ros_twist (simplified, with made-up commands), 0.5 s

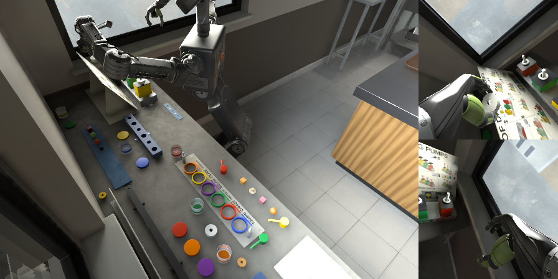R 397 -285 313, -1 0 -100, 100 0 -1, 59, tips 15 10 124, 24 84 125, 6 84 125, -10 40 66, -22 40 59. L 538 171 319, 0 1 -100, -78 63 0, 39, tips 15 -19 124, 24 -72 125, 7 -73 125, -10 -43 56, -22 -42 51. Base. Camera -284 1176 962, 15 -67 -73, -97 -23 1

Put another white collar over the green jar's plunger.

right_twist: {linear: {x: 0.000, y: -0.002, z: 0.000}, angular: {x: 0.00, y: 0.00, z: 0.00}}
right_gripper: {position: 0.059}
right_thumb: {thumb_x: 0.000, thumb_y: 0.000, thumb_z: 0.000}
right_index: {index_x: 0.000, index_y: 0.000, index_z: 0.000}
right_middle: {middle_x: 0.000, middle_y: 0.000, middle_z: 0.000}
right_ring: {ring_x: 0.000, ring_y: 0.000, ring_z: 0.000}
right_little: {little_x: 0.000, little_y: 0.000, little_z: 0.000}
left_twist: {linear: {x: -0.093, y: -0.213, z: -0.057}, angular: {x: 0.05, y: -0.01, z: 0.94}}
left_gripper: {position: 0.025}
left_thumb: {thumb_x: 0.000, thumb_y: 0.000, thumb_z: 0.000}
left_index: {index_x: 0.000, index_y: 0.000, index_z: 0.000}
left_middle: {middle_x: 0.000, middle_y: 0.000, middle_z: 0.000}
left_ring: {ring_x: 0.000, ring_y: 0.000, ring_z: 0.000}
left_little: {little_x: 0.000, little_y: 0.000, little_z: 0.000}
cmd_vel: {linear: {x: 0.000, y: 0.000}, angular: {z: 0.000}}
